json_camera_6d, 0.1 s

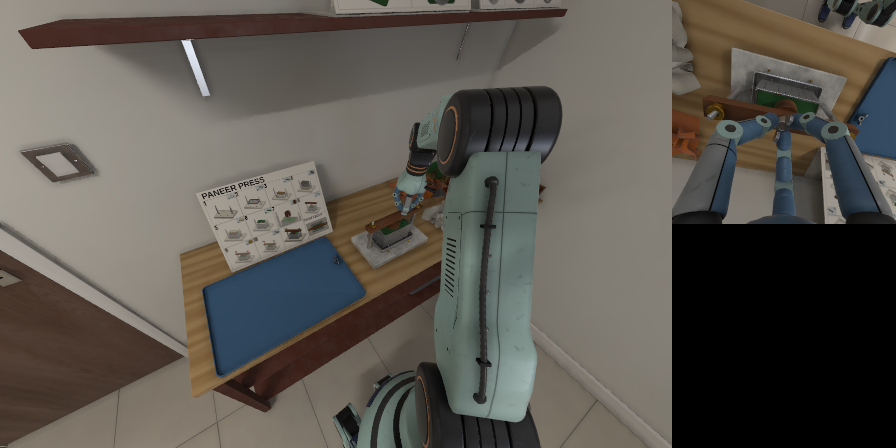R 237 -53 777, -1 71 71, -97 16 -18, 12, tips 0 -16 147, 11 7 146, -11 6 147. Base. Camera 712, 0 -70 -71
{"arm": {"position": [0.237, -0.053, 0.777], "rotation": [0.239, 0.689, -0.684, -0.971, 0.162, -0.176], "gripper": 0.012, "thumb": [0.000, -0.016, 0.147], "index": [0.011, 0.007, 0.146], "middle": [-0.011, 0.006, 0.147]}, "base": [0.000, 0.000, 0.000]}

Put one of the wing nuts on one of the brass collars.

{"arm": {"position": [0.279, -0.081, 0.805], "rotation": [0.331, 0.676, -0.659, -0.944, 0.230, -0.238], "gripper": 0.000, "thumb": [0.000, -0.006, 0.142], "index": [0.001, 0.000, 0.140], "middle": [-0.001, -0.002, 0.141]}, "base": [0.000, 0.000, 0.000]}
